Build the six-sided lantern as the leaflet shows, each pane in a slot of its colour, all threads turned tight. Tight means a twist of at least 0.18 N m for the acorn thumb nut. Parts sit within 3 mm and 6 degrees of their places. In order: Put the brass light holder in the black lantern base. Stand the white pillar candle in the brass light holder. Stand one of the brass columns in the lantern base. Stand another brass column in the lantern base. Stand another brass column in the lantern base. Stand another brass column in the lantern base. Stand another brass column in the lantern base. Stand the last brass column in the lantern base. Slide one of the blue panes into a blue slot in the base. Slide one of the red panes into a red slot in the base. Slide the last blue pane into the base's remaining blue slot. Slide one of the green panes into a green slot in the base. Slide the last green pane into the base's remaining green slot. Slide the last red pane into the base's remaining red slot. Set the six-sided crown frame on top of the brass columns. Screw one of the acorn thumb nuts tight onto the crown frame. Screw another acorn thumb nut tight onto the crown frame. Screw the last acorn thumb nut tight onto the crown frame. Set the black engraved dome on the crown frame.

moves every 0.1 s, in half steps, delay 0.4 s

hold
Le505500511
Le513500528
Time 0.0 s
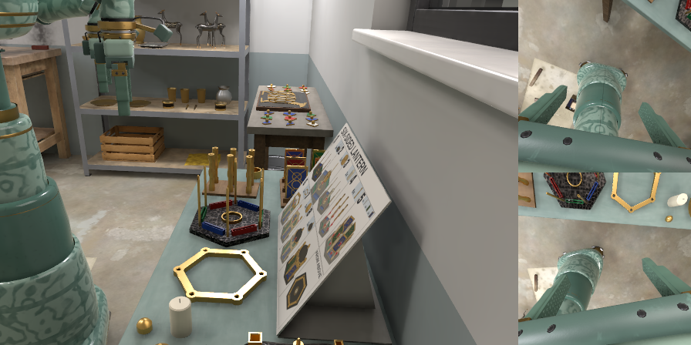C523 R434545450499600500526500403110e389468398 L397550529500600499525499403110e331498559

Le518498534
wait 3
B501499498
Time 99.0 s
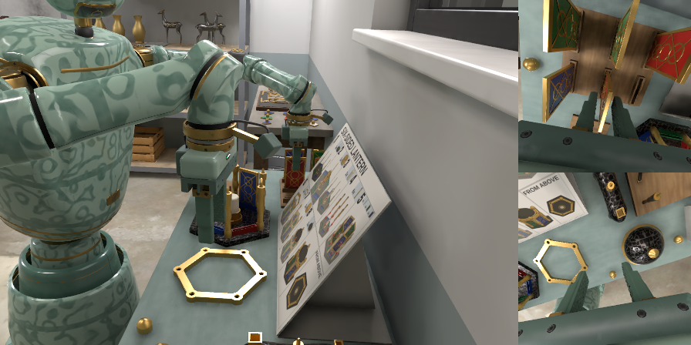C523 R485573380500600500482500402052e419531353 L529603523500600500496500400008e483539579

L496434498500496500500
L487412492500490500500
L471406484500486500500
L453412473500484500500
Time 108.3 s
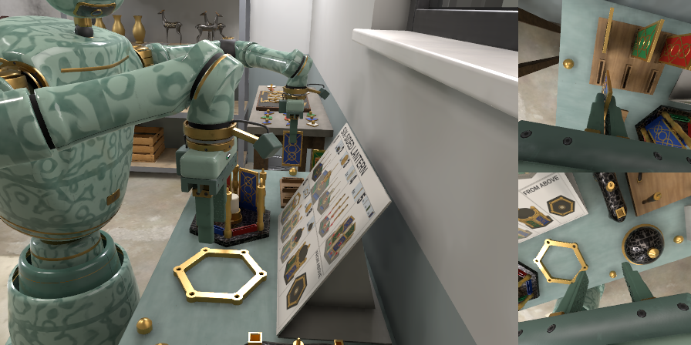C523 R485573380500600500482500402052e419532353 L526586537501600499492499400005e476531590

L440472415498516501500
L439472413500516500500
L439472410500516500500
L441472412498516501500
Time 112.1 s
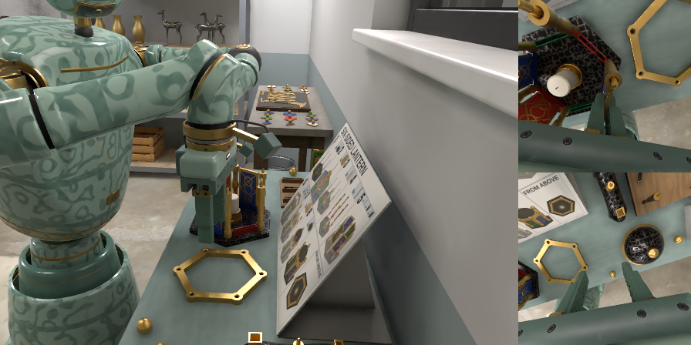C523 R485573380500600500482500402052e419532353 L475602462500600500444500417005e491531531

L500482500
L500454500
L506430505499498498500
L519416516498494497500
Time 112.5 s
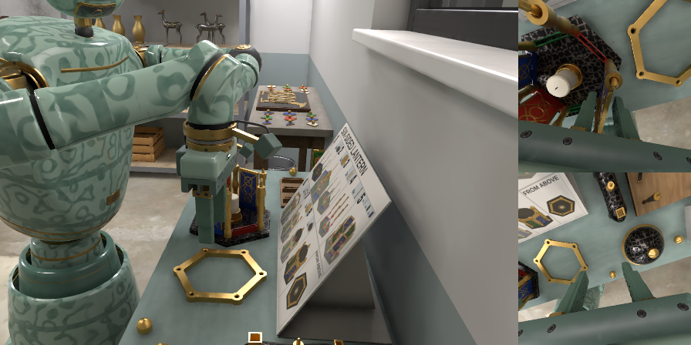C523 R485573380500600500482500402052e419532353 L475602462500600500444500417026e491532531

L539428533496490495500
L559460551498486494500
L576482563497484492500
L583490566497484492500e499512577
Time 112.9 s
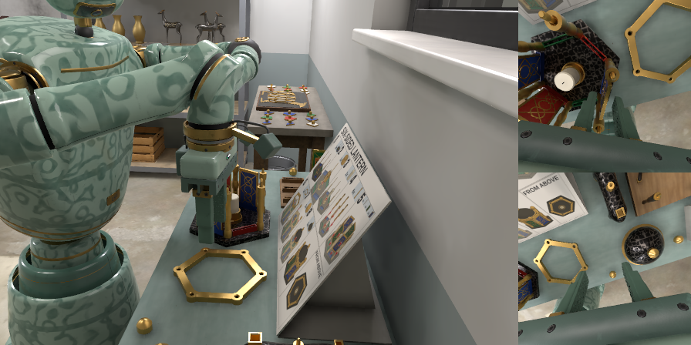C523 R485573380500600500482500402052e419532353 L476594462501600499445500417026e490525533

L580492565497484492500
L580494565497482492500
L580494565499482491500
L580494565497484490500
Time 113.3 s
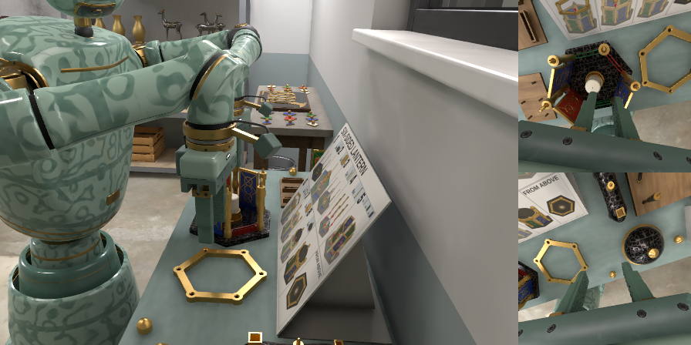C523 R485573380500600500482500402052e419532353 L488583472505600497453500412026e489519546

L578492567497484490500
L580492568499484491500
L581492567499484491500
L580492565499482491500
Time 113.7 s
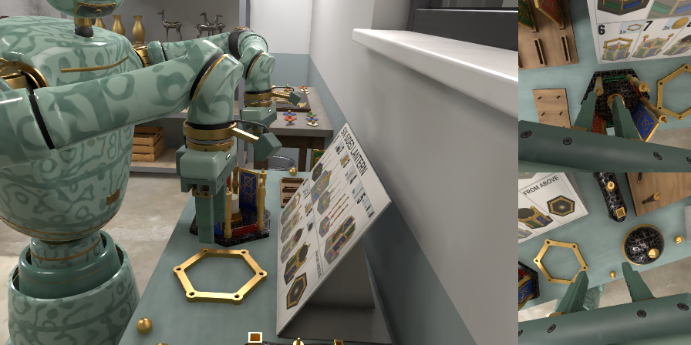C523 R485573380500600500482500402052e419532353 L506582486511599495465500406026e488522560

L581492567499482488500
L580492568499484488500
L577500565500484490500
L575514562500484490500
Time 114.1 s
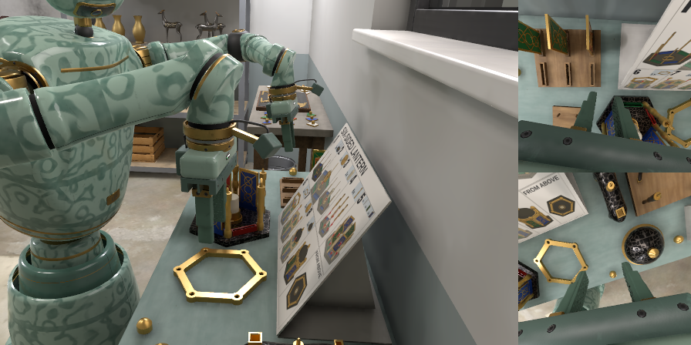C523 R485573380500600500482500402052e419532353 L524581501518598495476499403026e486524570

L560532548499486491500
L534548530501492494500
L514542512502496496500
L504520502
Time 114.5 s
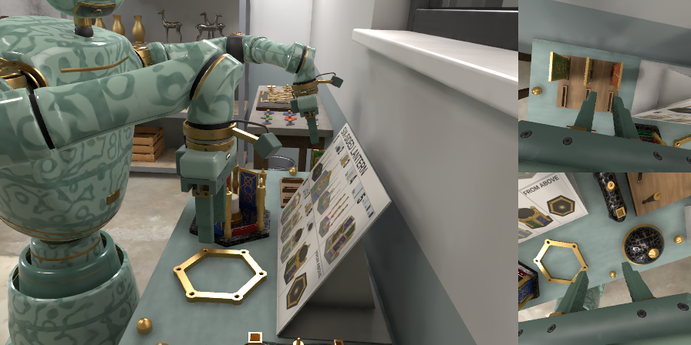C523 R485573380500600500482500402052e419532353 L542580515525597497489500401026e484527575

hold
hold
L497518500
L497538500497500500500
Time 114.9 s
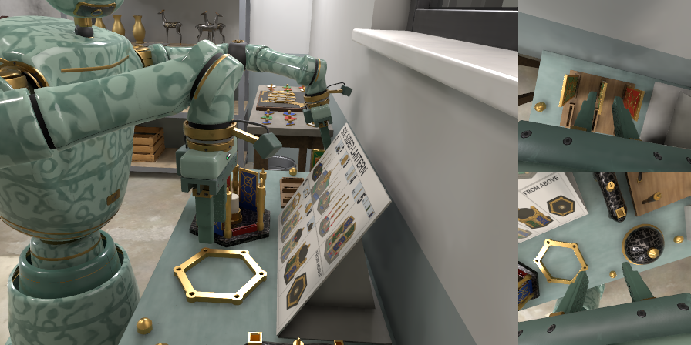C523 R485573380500600500482500402052e419532353 L551588522529596499496500400026e484532575

L497550500
L500550500
L498542501
L497530500
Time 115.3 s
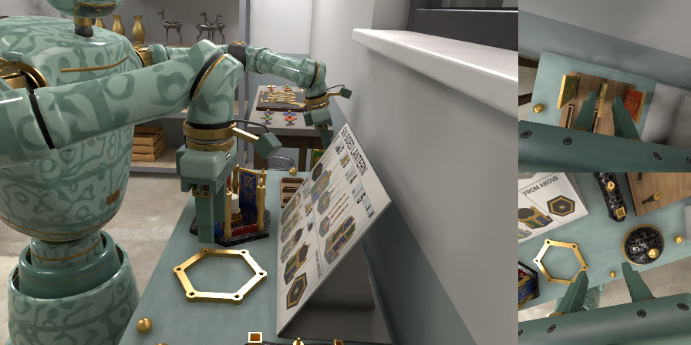C523 R485573380500600500482500402052e419531353 L551590522530595499496500400026e484533575

hold
hold
L500498500
hold
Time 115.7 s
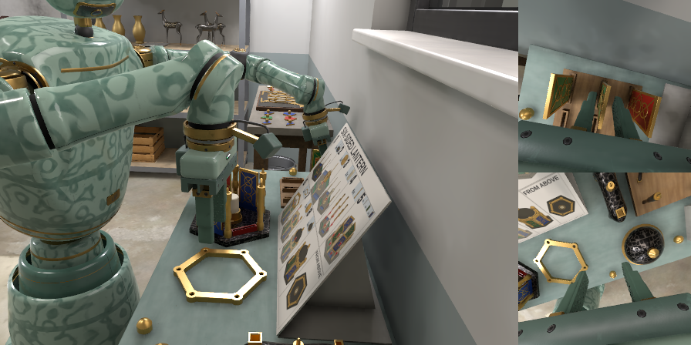C523 R485573380500600500482500402052e419532353 L551601522530595498497499400026e485539575

L498500501500500500475
hold
hold
hold
L499494498
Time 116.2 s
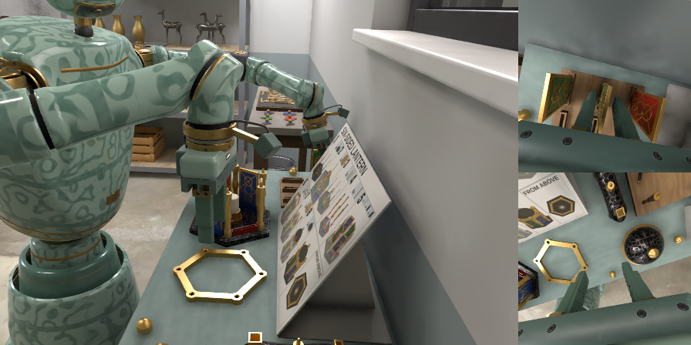C523 R485573380500600500482500402052e419532353 L551603522530595498496499400026e485540575

L499474498500502500500
L499450498500506500500
L490424490500520500500
L483408483500538500500
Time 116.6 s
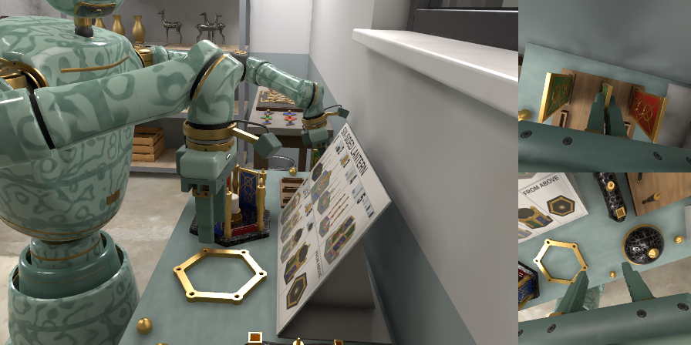C523 R485573380500600500482500402052e419532353 L551603522530595498497499400005e485540575

L477398475500550500500
L471402467500556500500e495458504
L455420451500558500500
L438440436500558500500
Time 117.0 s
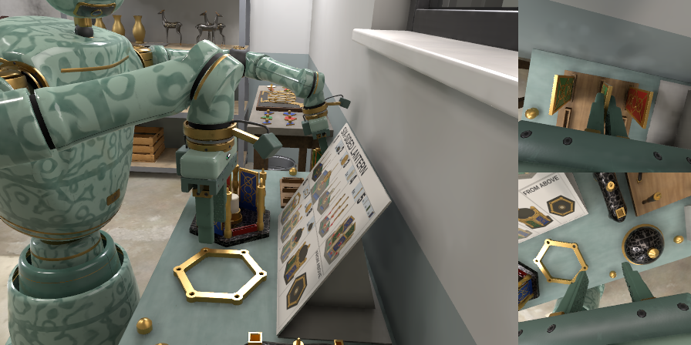C523 R485573380500600500482500402052e419532353 L550593521530595496489499401005e484536577

L430456428500558500500
L427464424501558502500
L426466423501560502500
L425466424500558500500
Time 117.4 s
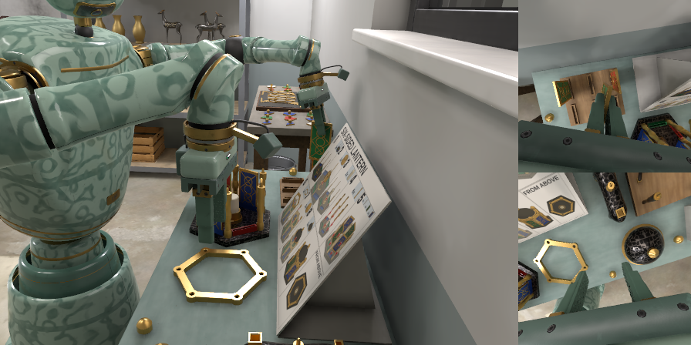C523 R485573380500600500482500402052e419531353 L543574514526595485451500413005e483528578

L424468427500558500500
L424470427500558500500
L426484425498558501500
L429508430498556501500
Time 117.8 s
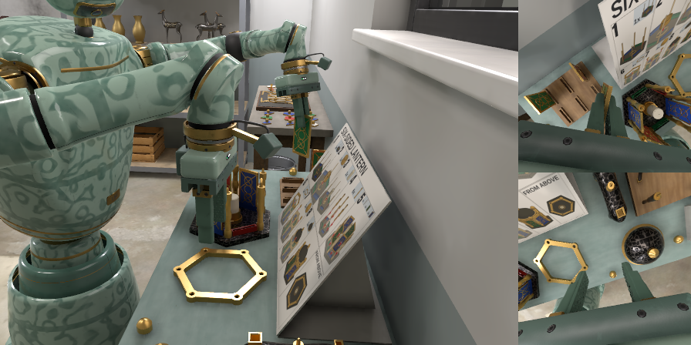C523 R485573380500600500482500402052e419532353 L528565498517595476418500442005e484525574

L449544451500542500500
L470572472500528500500
L486584491500514500500
L494586499
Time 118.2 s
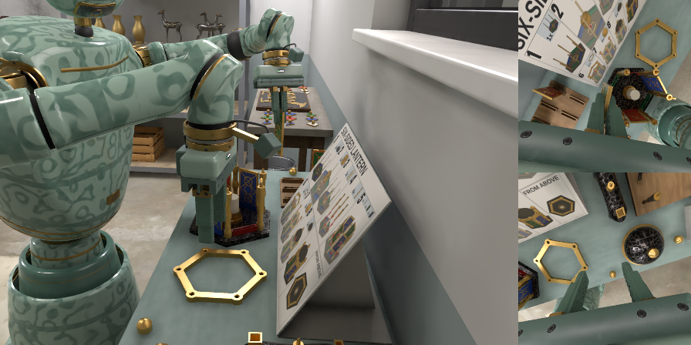C523 R485573380500600500482500402052e419531353 L511560482506595471401501483005e487523566

L498586501
L498584501
L498574501
L498560501
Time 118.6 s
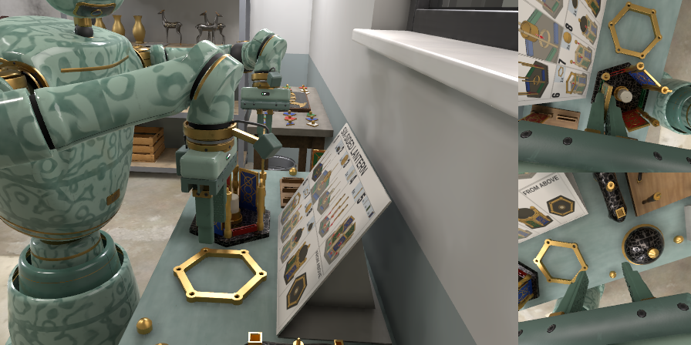C523 R485573380500600500482500402052e419532353 L504573475499596471400500506005e489533561

L500534503
L500510503
L500500500
hold
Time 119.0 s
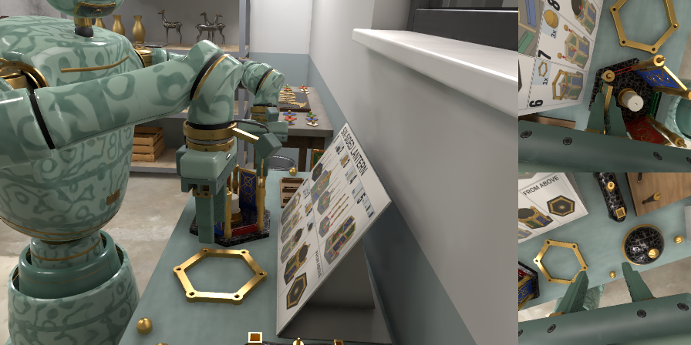C523 R485573380500600500482500402052e419532353 L503592474498596470400500506005e489544562

hold
L498500501498500501500
L498504501
L498508501
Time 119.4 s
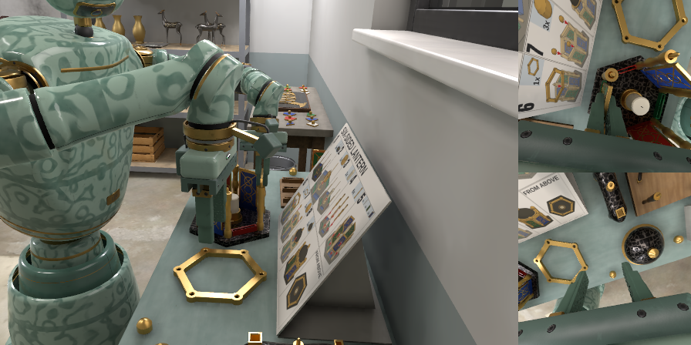C523 R485573380500600500482500402052e419531353 L504596475499595470400500506005e489547562

L498510501
L498518501
L498522501
L500516500
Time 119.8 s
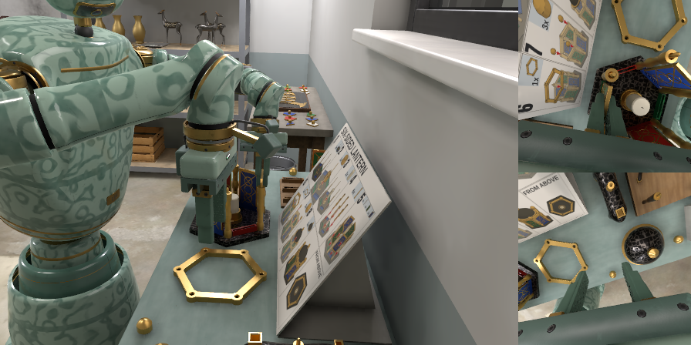C523 R485573380500600500482500402052e419532353 L504597475498595470400500506005e489548562

hold
hold
hold
L498500501500502500521
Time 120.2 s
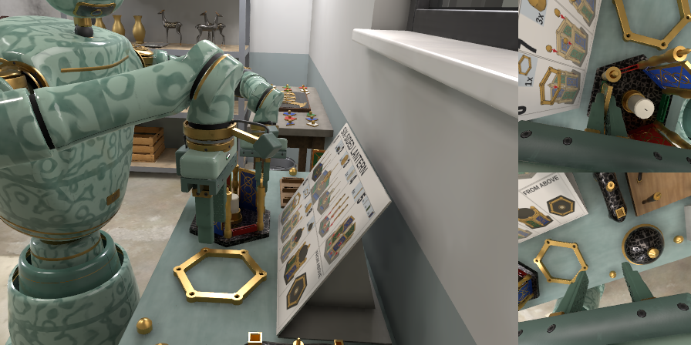C523 R485573380500600500482500402052e419532353 L504601475498595470400500506005e488550562

hold
L498500501500500500500
hold
hold
hold
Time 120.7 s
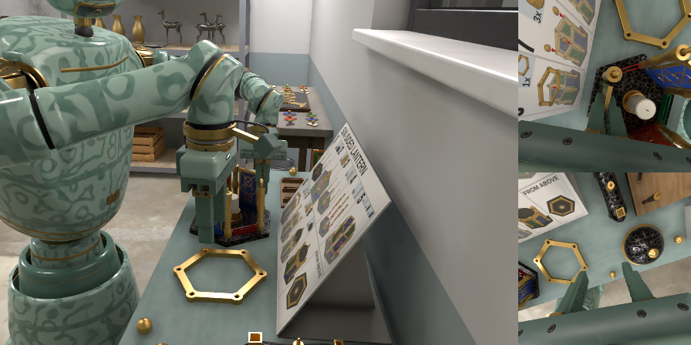C523 R485573380500600500482500402052e419532353 L504601475498595470400500507005e488550562

hold
hold
L499482498
L499452498
L507426510500492500500
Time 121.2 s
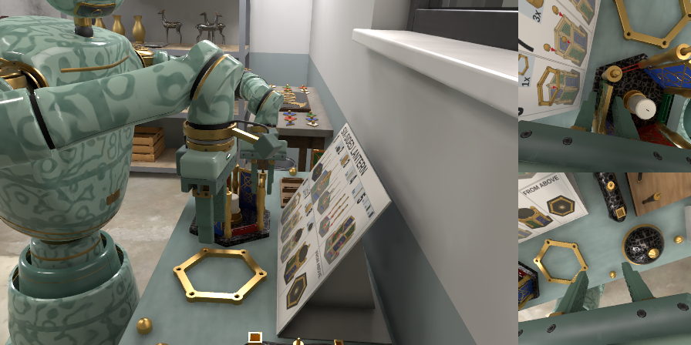C523 R485573380500600500482500402052e419532353 L504602475498595470400500507026e488550562

L519414526500476500500
L535428548500460500500
L554460570500448500500
L564482584500442500500
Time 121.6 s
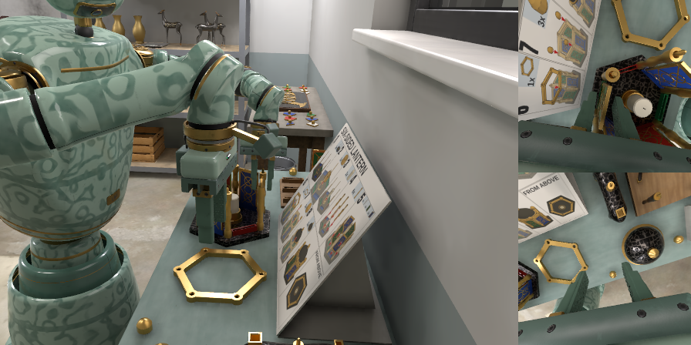C523 R485573380500600500482500402052e419532353 L504597475498595470400500507026e489548562

L567490592500438500500
L566494590500440500500
L566494590502440499500
L566492593503440500500
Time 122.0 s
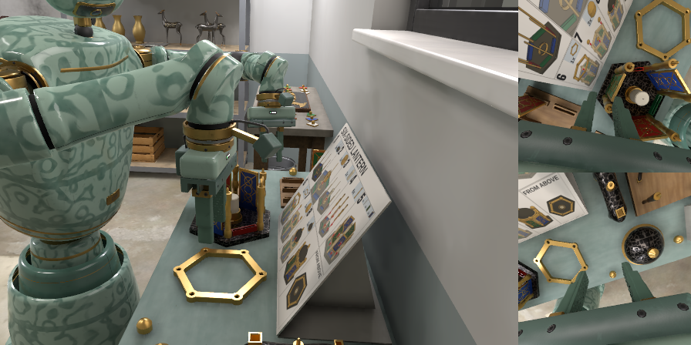C523 R485573380500600500482500402052e419532353 L511583484506595470402500479026e487538570

L564492592500440500500
L564492592500440500500
L564492592500440500500
L563498590502440499500
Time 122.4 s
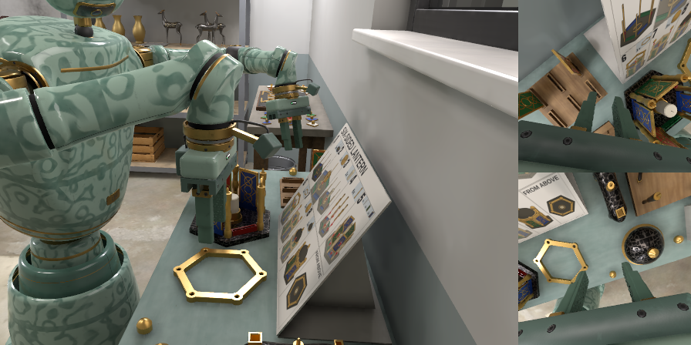C523 R485573380500600500482500402052e419532353 L526581504519595476422500438026e482535581

L562512591502438499500
L548530572502448499500
L527548544502466499500
L511546519502482499500
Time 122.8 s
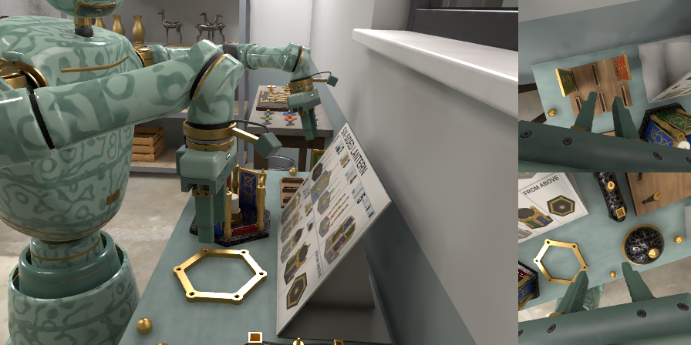C523 R485573380500600500482500402052e419532353 L541580524526595486457499410026e478534586

L502524503
hold
L497498500
hold
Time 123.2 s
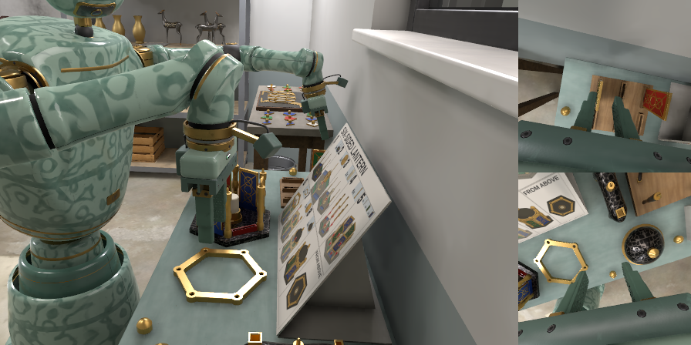C523 R485573380500600500482500402052e419532353 L551586539530595497494499400026e478535586

L498508501e500496500
L498526501
L498542501
L497550500
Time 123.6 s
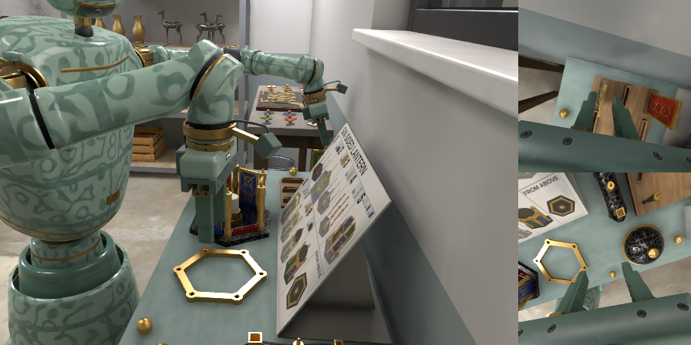C523 R485573380500600500482500402052e419531353 L552589540530595499497500400026e479537586

L499544498
L498534501
L498520501
L498508501
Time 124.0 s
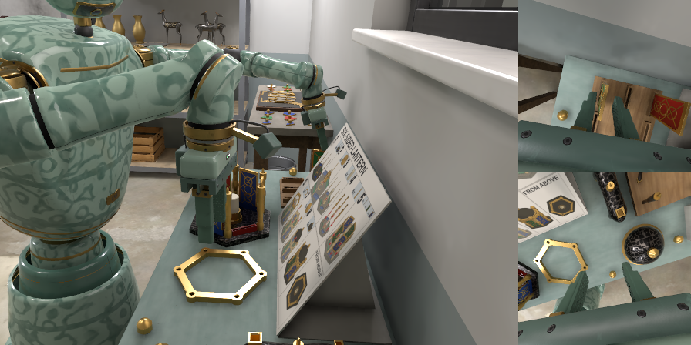C523 R485573380500600500482500402052e419531353 L552595540530595499496500400026e478538586

hold
hold
hold
L500498500500502500475
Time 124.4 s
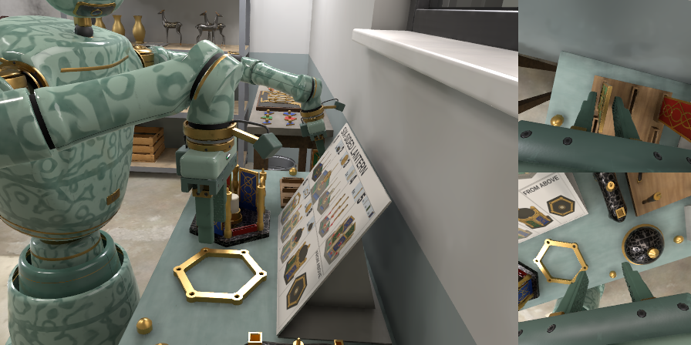C523 R485573380500600500482500402052e419531353 L552603540530595498496500400026e479542586

hold
L499498498500500500500
hold
L498486501
L498464501
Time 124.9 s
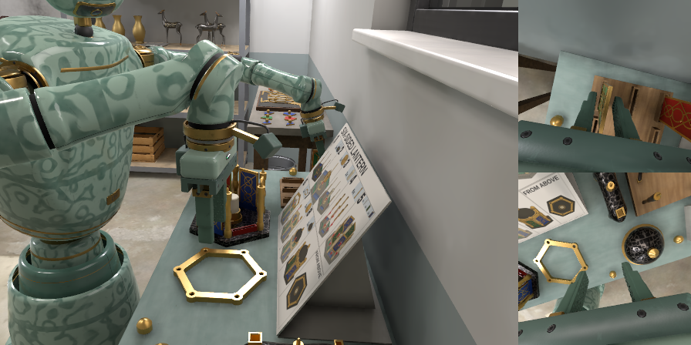C523 R485573380500600500482500402052e419531353 L552603540530595498496500400014e479542586

L494438495500508500500
L481418484500520500500
L466410473500530500500
L453412463500536500500
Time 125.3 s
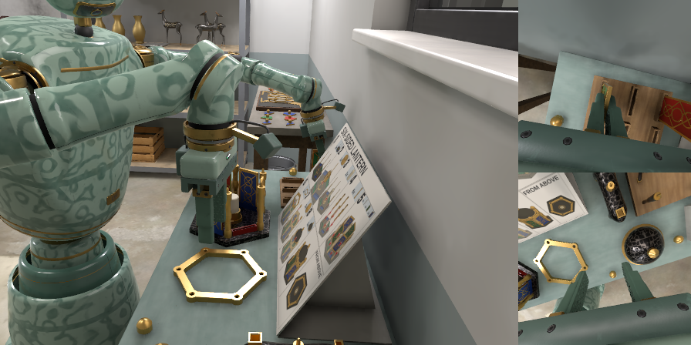C523 R485573380500600500482500402052e419531353 L552602540530595498496500400005e479541586

L441428454500540500500
L429444443500542503500
L421460439500542503500
L416470435500544500500e495480504
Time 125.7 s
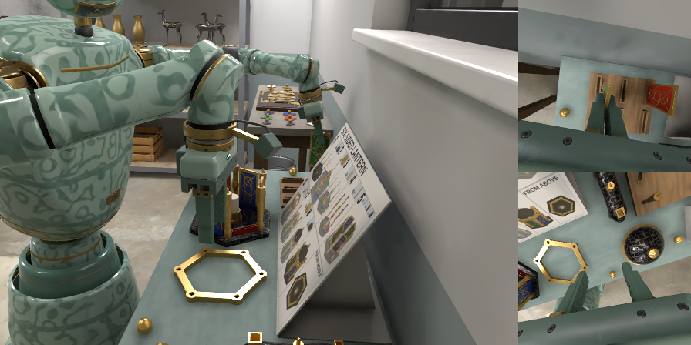C523 R485573380500600500482500402052e419531353 L548586537530595494483500402005e477536588

L414476434500544500500
L412478433498544501500
L413478435500542503500
L414476437500542503500
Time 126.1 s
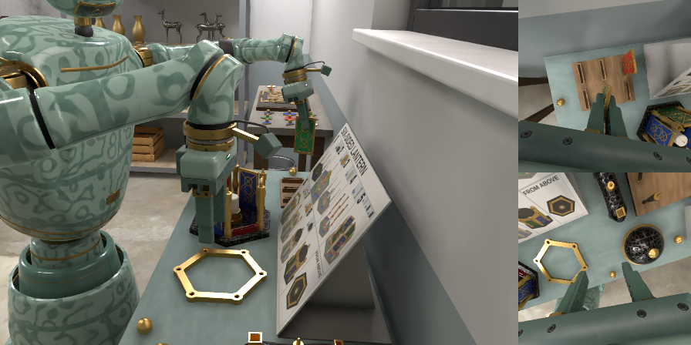C523 R485573380500600500482500402052e419531353 L533573526527595486454500411005e475531591

L414476434498542501500
L412476433498544501500
L412476433500544500500
L412476433500542500500
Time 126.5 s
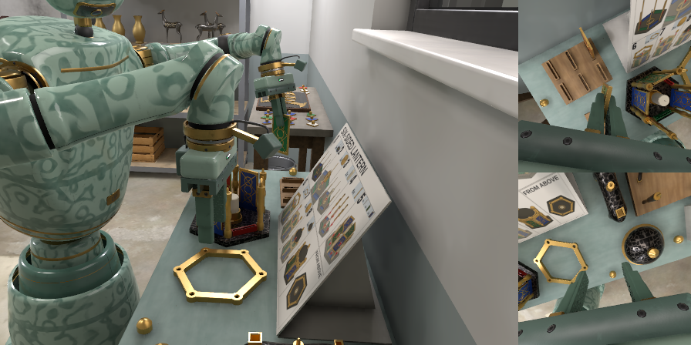C523 R485573380500600500482500402052e419532353 L515569512521595479428501430005e475528590

L414476437498542501500
L411476436498542501500
L412486438498542501500
L415502438498542501500
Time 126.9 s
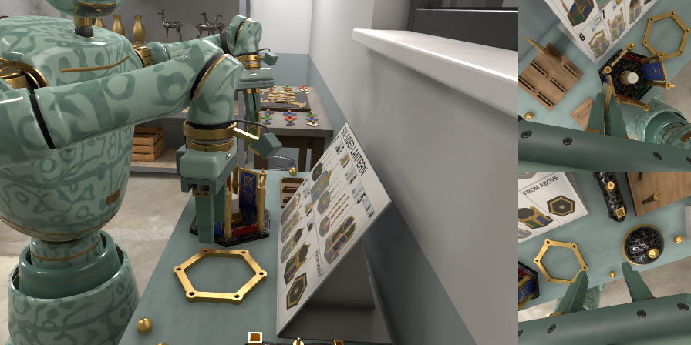C523 R485573380500600500482500402052e419532353 L496564498514595473410501457005e479524584

L432530451498536501500
L458562469500522500500
L478582487500512500500
L490588497
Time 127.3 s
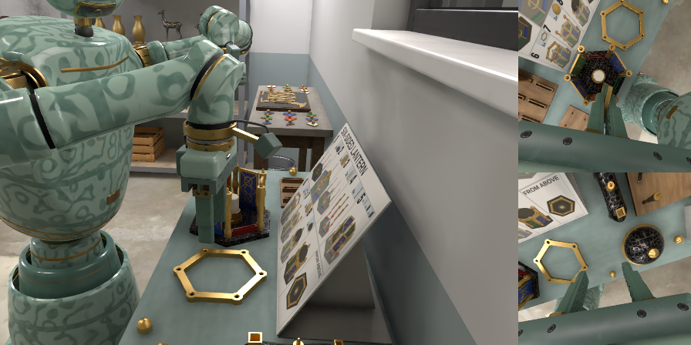C523 R485573380500600500482500402052e419531353 L477559484505595470401501487005e484519572

L497586500
L500584503
L500580503
L498568501
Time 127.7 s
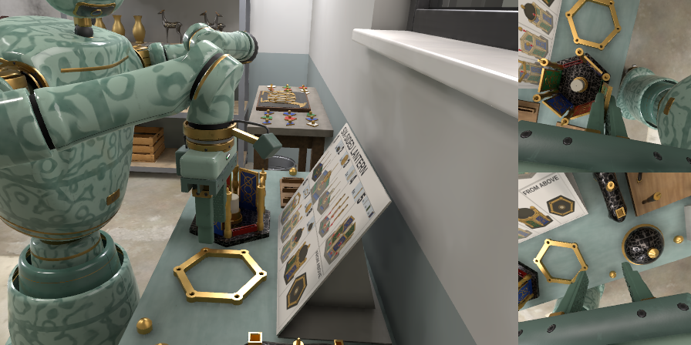C523 R485573380500600500482500402052e419532353 L467571477499595470400501506005e488527563

L498548501
L498520501
hold
hold
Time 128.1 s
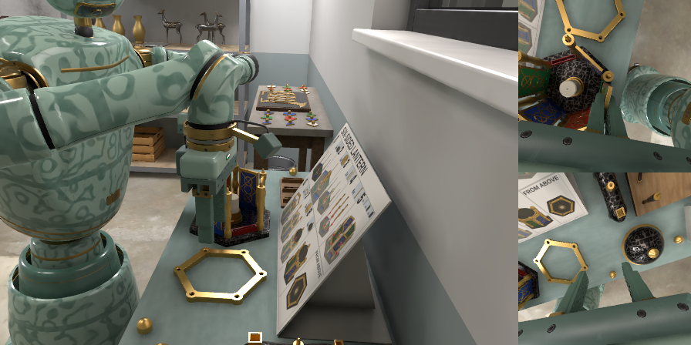C523 R485573380500600500482500402052e419532353 L467590477498595469400500507005e489541563

L500502500501500502500
L500506500
L500508500
L498510501
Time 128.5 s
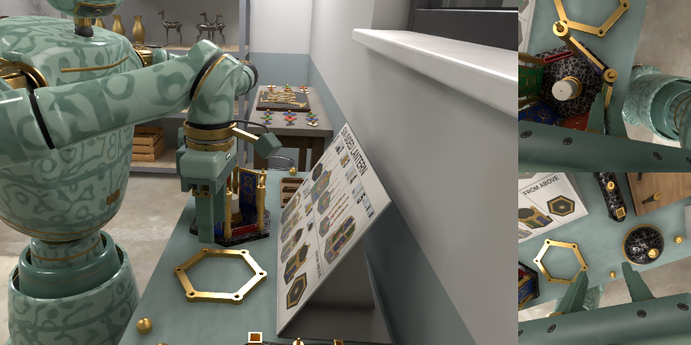C523 R485573380500600500482500402052e419532353 L467596477499595469400501506005e489545563

L498518501
L498524501e496522498
L498516501e497520500
hold
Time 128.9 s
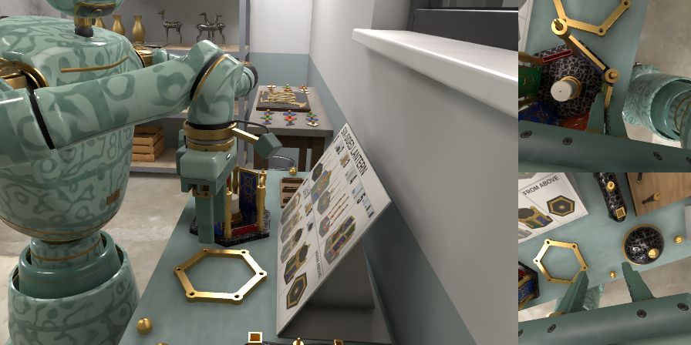C523 R485573380500600500482500402052e419532353 L467598477498595470400500506005e488546563

hold
hold
L498502501500500500521
hold
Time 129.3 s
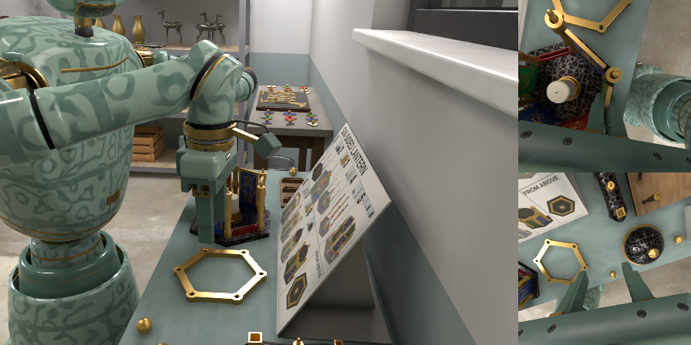C523 R485573380500600500482500402052e419532353 L467601477498595470400500506005e488550563

hold
hold
L500494500
L500468500
L503440500502502499500
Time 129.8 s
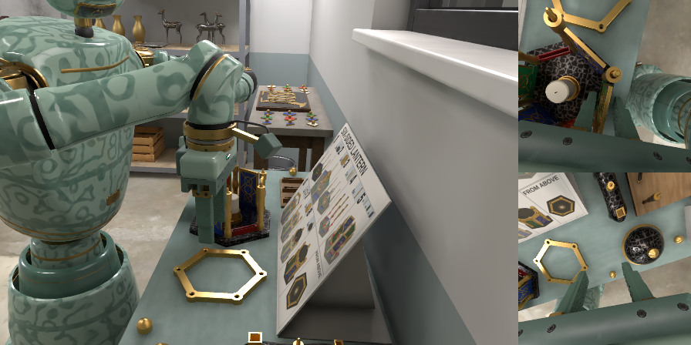C523 R485573380500600500482500402052e419532353 L467602477498595470400500506026e488550563

L514422505504512499500
L531418512510524500500
L560442525516536498500
L585470535518546494500
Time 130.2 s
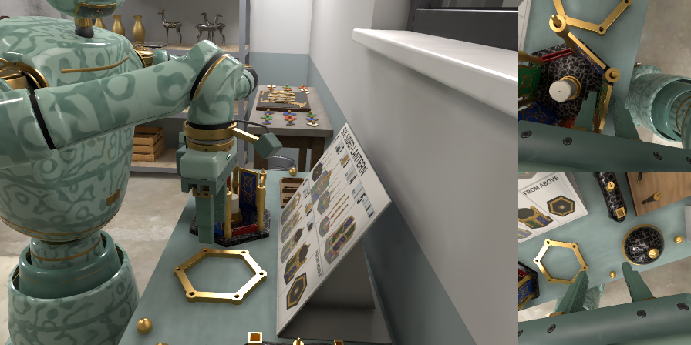C523 R485573380500600500482500402052e419532353 L467597477498595470400500506026e488548563

L597488538518552494500
L598494540519552491500
L600496538519552489500
L602496537517552485500
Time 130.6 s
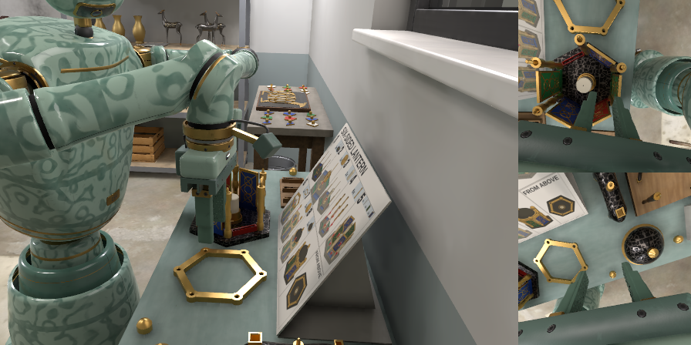C523 R485573380500600500482500402052e419532353 L477583481494598479404500528026e489536564

L602494537515552484500e503512488
L602494537514552482500
L603496536513552481500
L606496536512552479500
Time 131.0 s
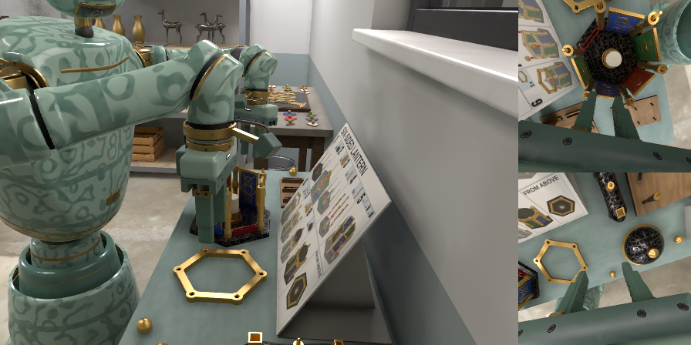C523 R485573380500600500482500402052e419532353 L499582489495600495422500563026e489534563

L605496535509552479500
L605496535508552477500
L602508532505552476500
L593524529503548478500
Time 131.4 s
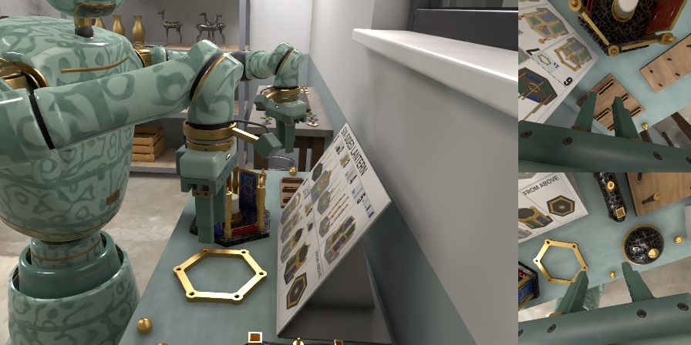C523 R485573380500600500482500402052e419532353 L521580496507600503453500588026e490537561

L564542520503534483500
L534552510502520489500
L511536502500510493500
L503512500
